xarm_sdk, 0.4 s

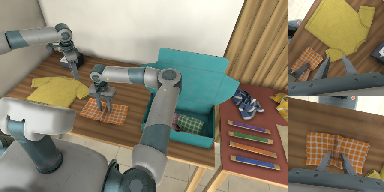R 527 70 13, 0 0 -100, -2 100 0, 43. L 630 282 137, 0 0 -100, 71 71 0, 50. Base. Camera -126 -287 840, 70 15 -70, 24 -97 3
right.set_servo_cartesian([527.0, 70.1, 13.5, 180.0, 0.2, -178.8])
right.set_gripper_position(284)
left.set_servo_cartesian([630.1, 282.2, 136.8, -180.0, -0.1, 135.1])
left.set_gripper_position(333)
base.move(0.0, 0.0, 0.0)

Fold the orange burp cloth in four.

right.set_servo_cartesian([520.7, 69.0, 9.6, 180.0, 0.2, -178.8])
right.set_gripper_position(153)
left.set_servo_cartesian([630.2, 282.2, 136.9, -180.0, -0.1, 135.2])
base.move(0.0, 0.1, 0.0)
